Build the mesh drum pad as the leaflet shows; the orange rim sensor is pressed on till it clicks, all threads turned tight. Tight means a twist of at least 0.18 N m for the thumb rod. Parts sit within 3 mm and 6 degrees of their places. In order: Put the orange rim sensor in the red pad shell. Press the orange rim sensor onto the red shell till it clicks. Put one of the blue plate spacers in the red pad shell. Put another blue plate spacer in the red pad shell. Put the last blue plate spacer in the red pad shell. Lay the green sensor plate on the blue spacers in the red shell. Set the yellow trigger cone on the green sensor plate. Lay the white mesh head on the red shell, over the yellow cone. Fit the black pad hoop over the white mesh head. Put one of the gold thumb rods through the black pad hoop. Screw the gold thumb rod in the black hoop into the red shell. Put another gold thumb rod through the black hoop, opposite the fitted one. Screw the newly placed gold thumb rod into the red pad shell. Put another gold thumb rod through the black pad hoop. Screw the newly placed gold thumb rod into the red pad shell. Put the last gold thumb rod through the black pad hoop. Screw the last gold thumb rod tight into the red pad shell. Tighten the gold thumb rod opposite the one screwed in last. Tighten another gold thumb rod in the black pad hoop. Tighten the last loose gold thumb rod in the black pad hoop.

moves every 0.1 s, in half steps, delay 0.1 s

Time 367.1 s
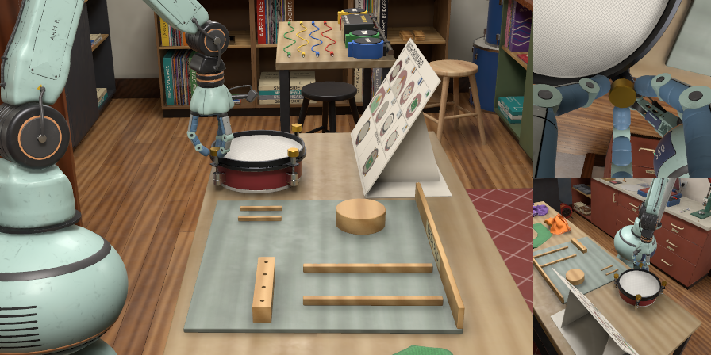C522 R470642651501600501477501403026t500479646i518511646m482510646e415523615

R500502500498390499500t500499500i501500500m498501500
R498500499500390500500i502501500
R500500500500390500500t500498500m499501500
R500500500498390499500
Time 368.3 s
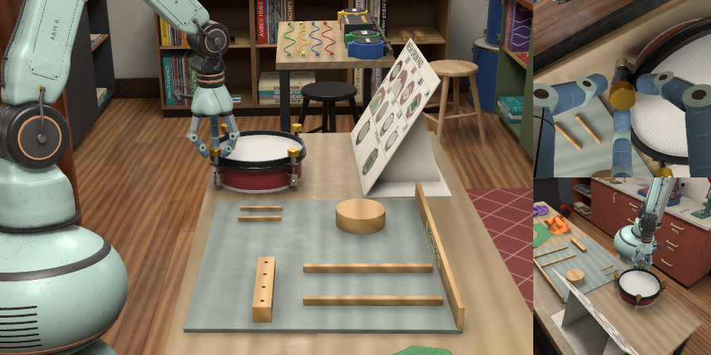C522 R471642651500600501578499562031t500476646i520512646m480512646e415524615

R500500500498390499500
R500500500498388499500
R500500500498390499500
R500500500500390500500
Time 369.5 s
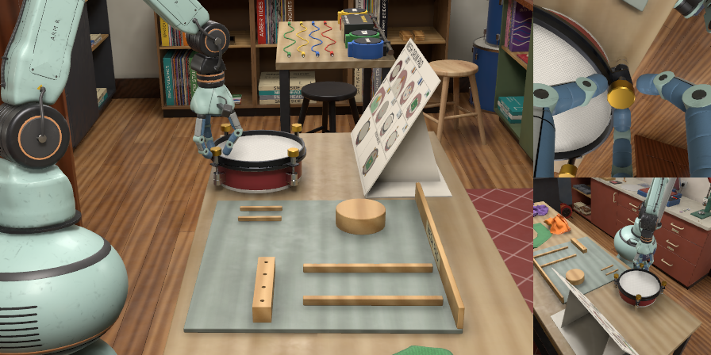C522 R471642651500600501400500500031t500476646i520512646m480512646e415524615

R500500500500478500500
hold
hold
hold
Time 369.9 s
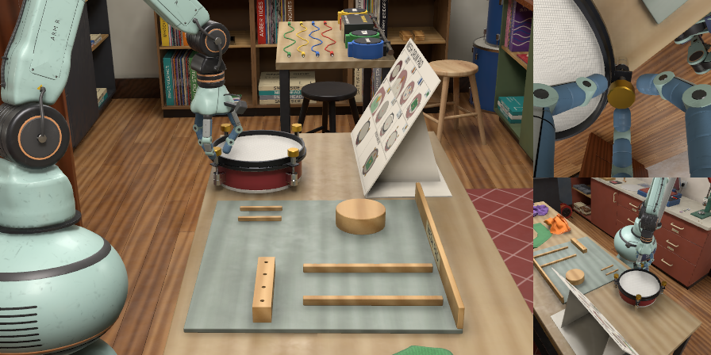C522 R471642651500600500404500471031t500476646i520512646m480512646e415524615

hold
hold
R500502500
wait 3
R500500500500502500500t500504500i497498500m504498500
R500500500500512500500
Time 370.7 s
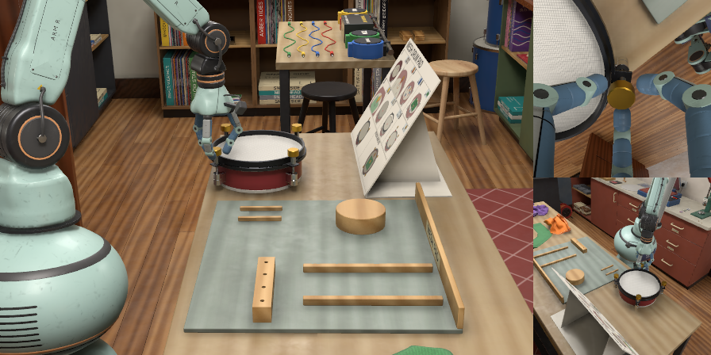C522 R471643651500600500404500471031t500476646i520512646m480512646e415524615

R500500500502550501500m504498500
R500500500502588501500t500504500i497498500m503498500
R501500498502606501500t500501499i498499499m502499499
R500500500502612501500t500505498i493496497m507495496
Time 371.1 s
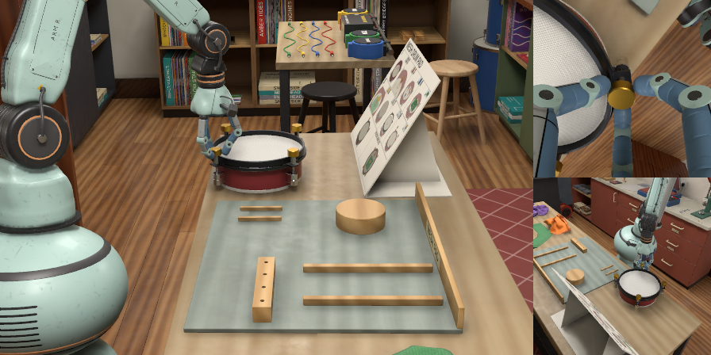C522 R471643651500600501400500506024t500479646i518510646m483510647e415524615

R500500500500608500500t500509496i488494494m513492493
R500500500499612502500t500511495i487493493m514491492
R500500500500610503500i488494494m513491493
R500500500502610501500
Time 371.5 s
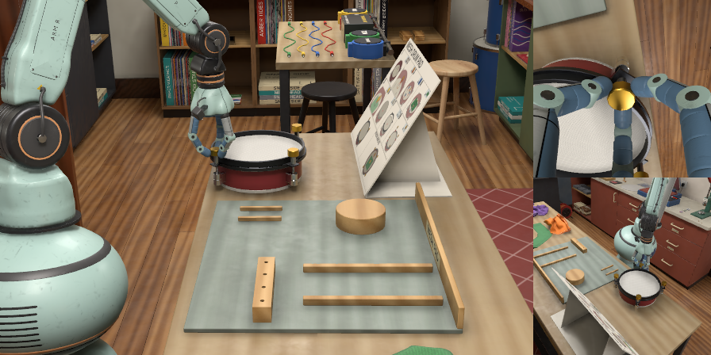C522 R471643651501600500437500578020t500481646i516509645m485510646e415524615

R500500500502612501500t500509496
R500498500502610501500
R500498500502610501500
R498500499502610501500
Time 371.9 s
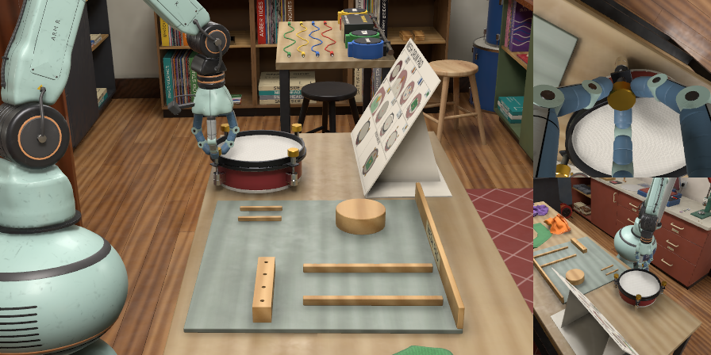C522 R471643651500600501514499599020t500481645i516509645m485510646e416524615

R498498499502610501500
R500498500500608503500
R500500500500608503500m512490493
R498498499502610501500
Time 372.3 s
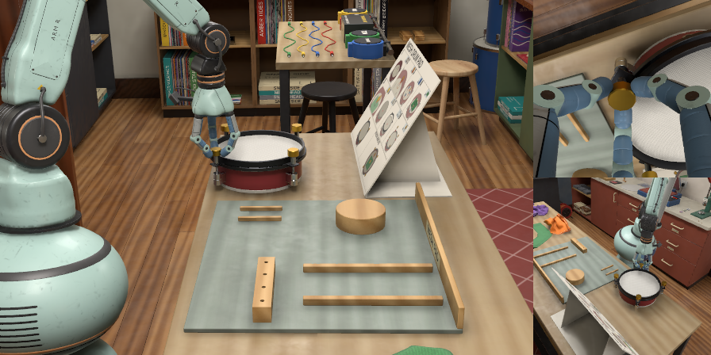C522 R471643651500600501582499557020t500482645i516509645m485510646e416524615

R498498499502610501500
R498500499502610501500
R498498499502610501500
R498498499502612501500
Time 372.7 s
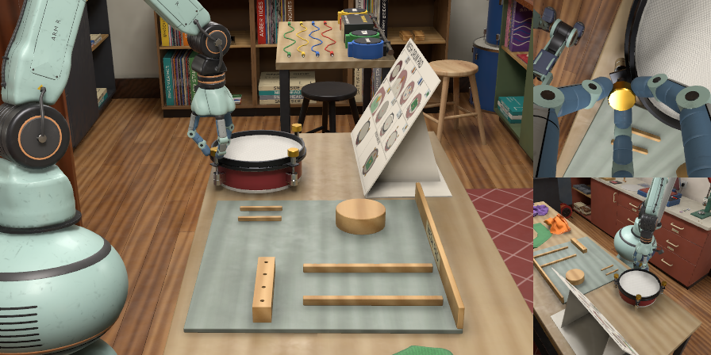C522 R471643651500600501598500479020t500482645i516509645m485510646e416524615

R500498500502612501500
R499498502500612500500
R499498502500608500500i488495494m511490493
R499498502502610501500
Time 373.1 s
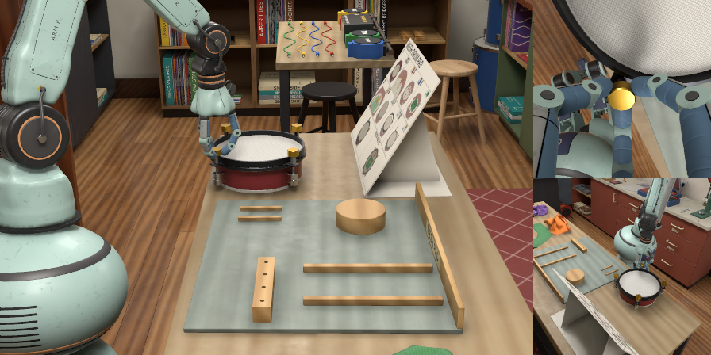C522 R471643651501600501551500414020t500481645i516509645m485510646e416524615

R500498500502610501500
R500498500502612501500
R499498502502612501500
R499498502502604501500
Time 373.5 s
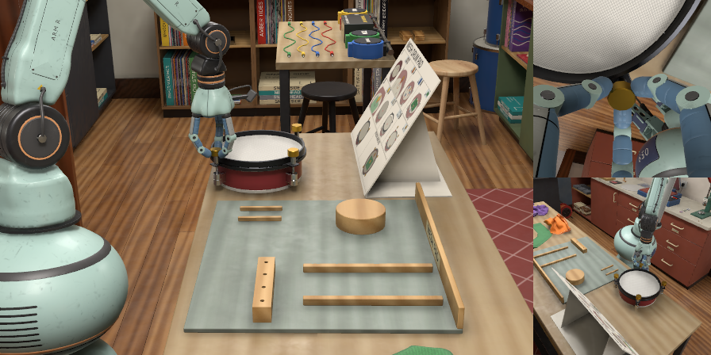C522 R471643651500600501472501404020t500481646i516509645m485509646e416524615

R500498500500566500500
hold
hold
hold
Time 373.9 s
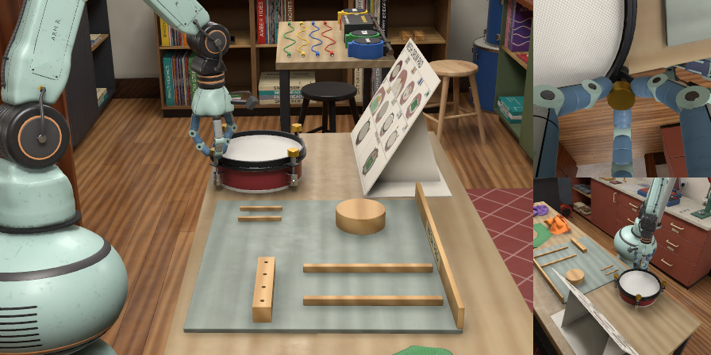C522 R471643651501600500429501429020t500481646i515509645m485509646e416524615

R499498502500498500500t500505498i494498497m506495497
R499498502500488500500t500501500i500499500m501500500
R500498500500452500500t500498500i502501500m498501500
R500498500500414500500t500497500i502501500m498501500
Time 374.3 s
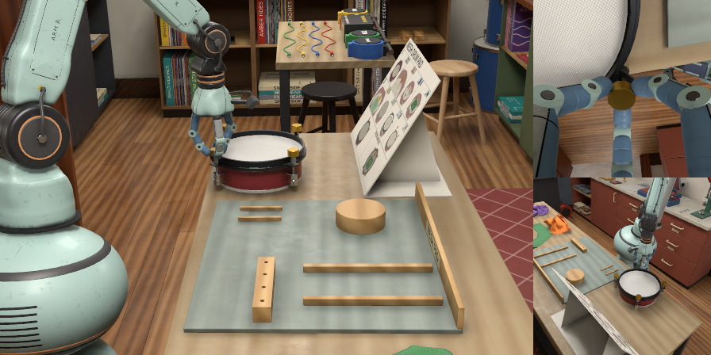C522 R471643651500600501435501424022t500481646i516510646m484510646e416524615

R500500500500396500500
R500500500498394499500
R500500500500396497500
R500500500501396498500i501501500m498501500
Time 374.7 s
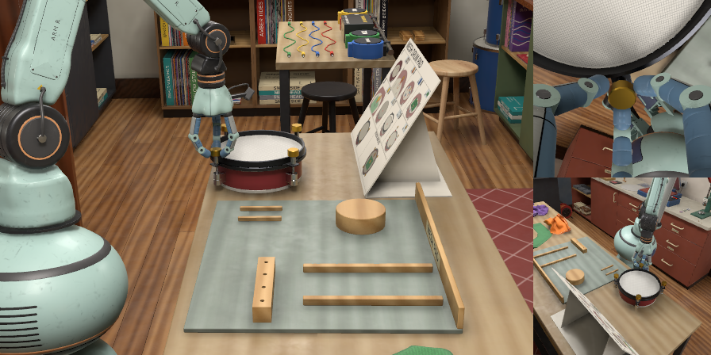C522 R471643651500600500506500400026t500478646i518511646m482510646e416524615

R500500500498394499500
R500500500498394499500t500499500i501501500m498501500
R500500500498392499500i502501501
R500500500498392499500t500499501
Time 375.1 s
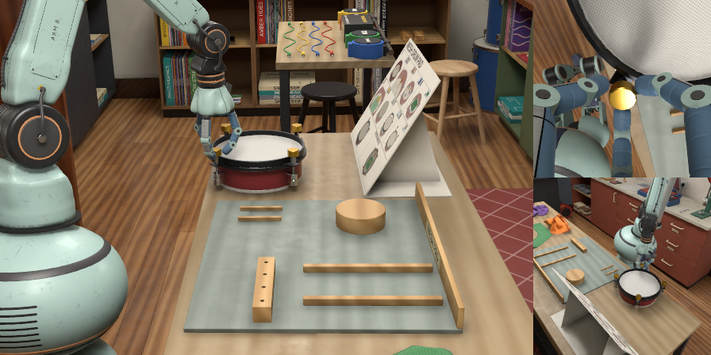C522 R471643651501600501575500434028t500478646i519511646m481511646e415524615

R500500500498392499500t500499501m499501501
R500500500500394500500
R500500500500394500500
R500500500498394499500
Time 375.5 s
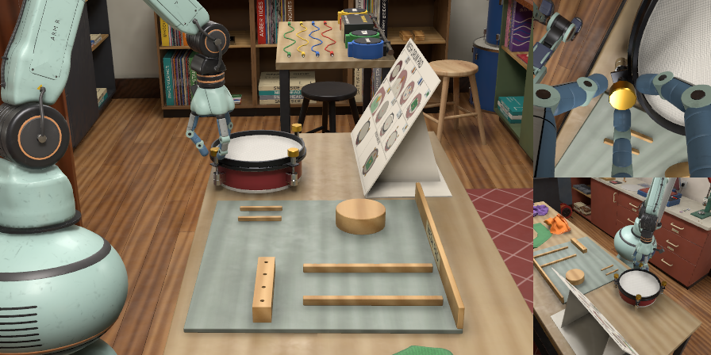C522 R471643651500600501600500507031t500476647i520512646m479512647e415524615

R500500500498392499500
R500500500498394499500
R500502500498394499500
R500500500498402499500
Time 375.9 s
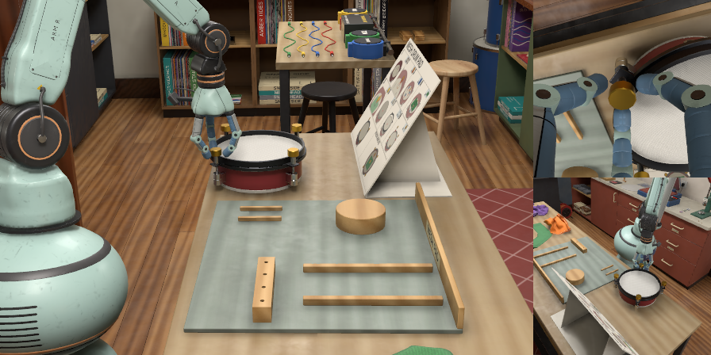C522 R471643651500600501564499577031t500476647i520512646m479512647e415524615

R500500500500440500500
R500500500500478500500
R500500500500496500500
R500500500
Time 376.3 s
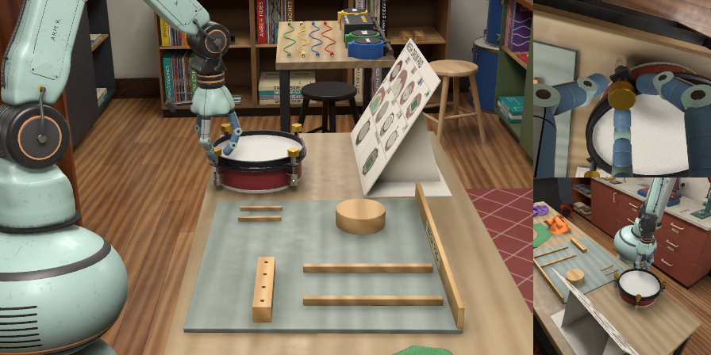C522 R471643651500600501531499595031t500476647i520512646m479512647e416524615

R500500500500502500500t500506500i496497500m505497500
R500500500500504500500
R500502500500512500500
R500502500500548500500t500502499i498499499m503498498
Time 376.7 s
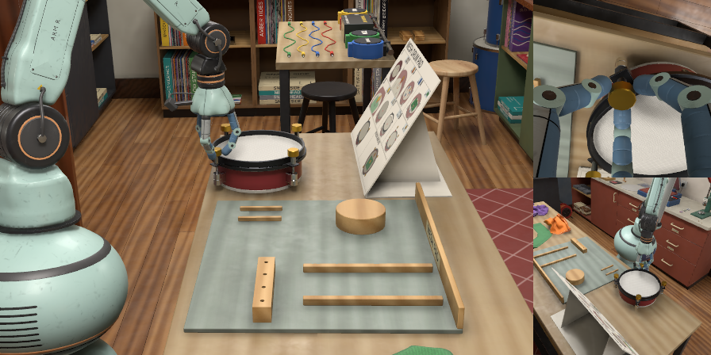C522 R471643651500600501533499594024t500480647i518510647m482511647e416524615

R500500500502584501500t500506497i494497497m507495496
R500500500502600501500t500509495i489494494m512492493
R500500500502604501500t500511495i486493493m514491493
R500498500502604501500t500511495m513491493
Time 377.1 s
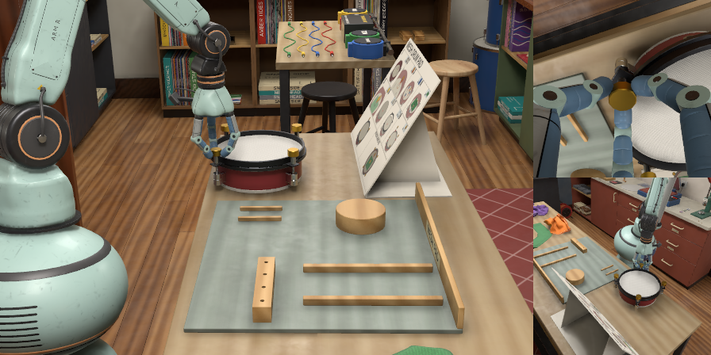C522 R471643651500600501581499558020t500482646i516509646m485510646e416524615

R500498500502604501500
R500498500502604501500m512490493
R500498500502602501500
R500498500500602503500
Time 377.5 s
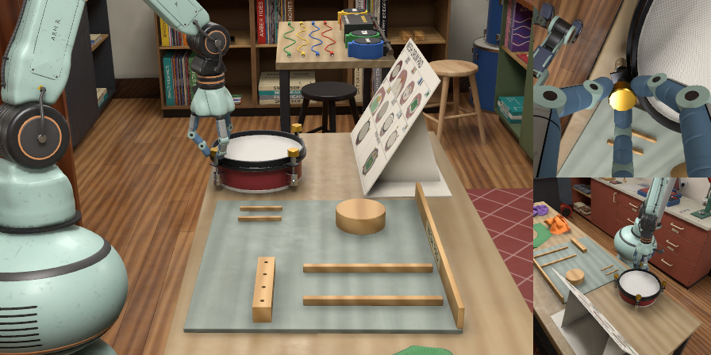C522 R471643651501600501599500484020t500482646i516508646m485510646e416524615

R500498500500604503500
R500498500500606500500
R498498499500604500500
R498498499502602501500
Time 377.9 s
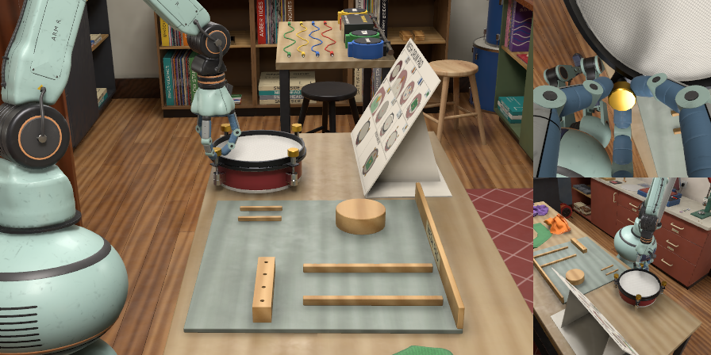C522 R471643651500600500559500419020t500482646i516508646m485510646e416524615

R500498500502602501500
R500498500502604501500
R500498500502606501500
R500498500500604500500
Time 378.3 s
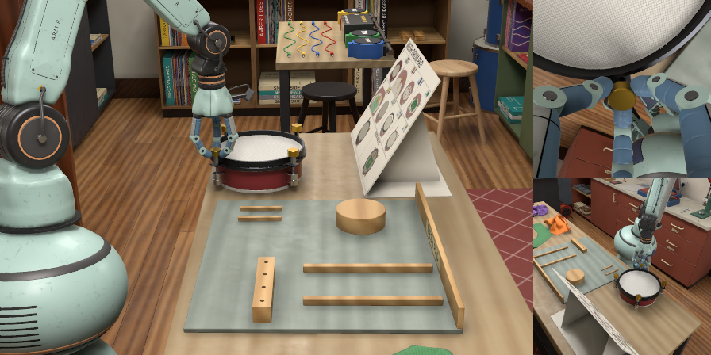C522 R471643651500600501486501401020t500482646i516508646m485509646e416524615

R500498500500594500500
R500498500502562501500i486495493m512490493
hold
R500498500500504500500
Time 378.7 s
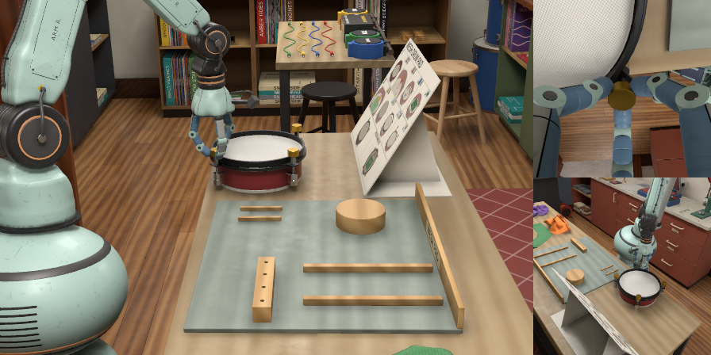C522 R471643651500600501436501423020t500482646i516508646m485509646e416524615

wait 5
R497496500
hold
hold
R500496500500496500500t500509496i490496495m509493495
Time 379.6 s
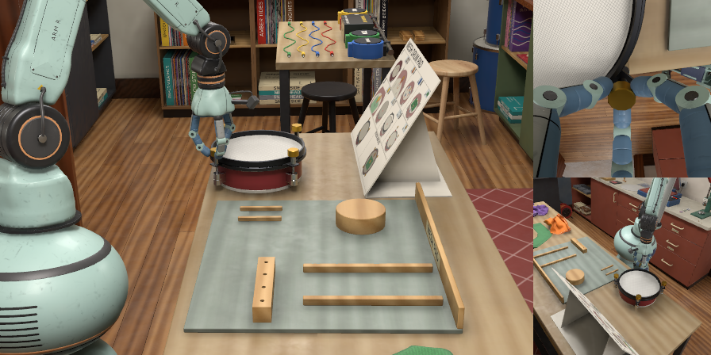C522 R471643651500600501436501424020t500482646i516508646m484509646e416524615

R500496500500488500500t500503499i497499499m503498499
R499496502500452500500t500499500i501500500m499501500
R497496500498414499500t500497500i503501500m498502500
R498498499500394497500t500496500i503501500m497502500
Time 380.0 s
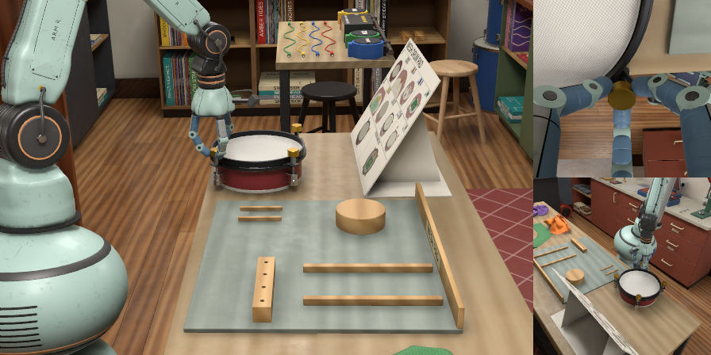C522 R471643651500600501449501414022t500481647i517510646m483509647e416524615

R500500500500390497500
R500500500498392499500
R500500500498392499500t500499500
R500500500500392500500t500499500i501501500m499501500
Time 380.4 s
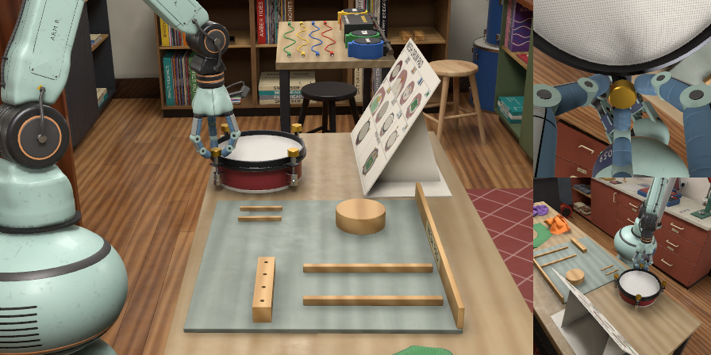C522 R471643651501600501526500403028t500477647i519511646m481511647e415524615

R500500500500392500500
R500500500498394499500
R500500500498392499500m499500500
R500500500498390499500
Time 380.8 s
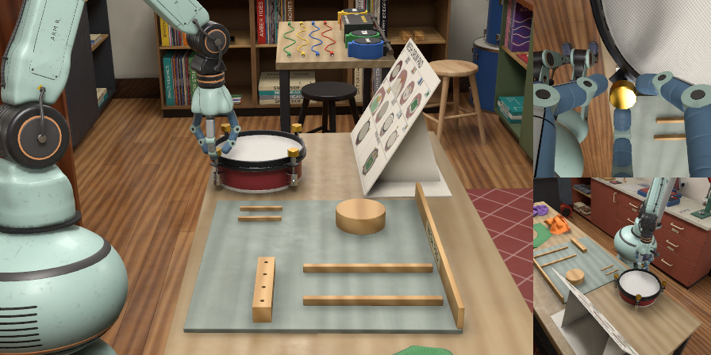C522 R471643651500600501587500452031t500476647i520511646m480512647e415524615

R500500500498392499500
R500500500498392499500
R500500500500392500500
R500500500500390500500
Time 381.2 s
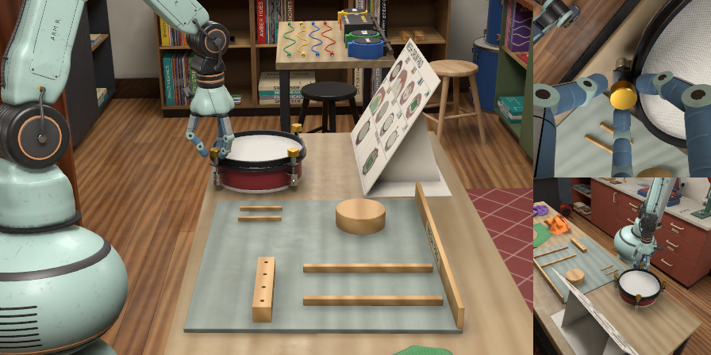C522 R471643651501600500595499530031t500476647i520511646m479512647e415524615

R500500500498392499500
R500500500500390497500
R500500500498392499500
R500500500498392499500
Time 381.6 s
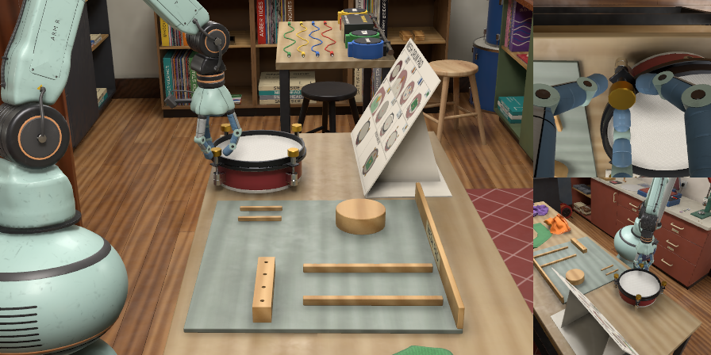C522 R471643651500600501543499590031t500476647i520511646m479512647e415524615

R502500501498392499500
R500500500498392499500
R500500500498390499500
R500500500500392500500
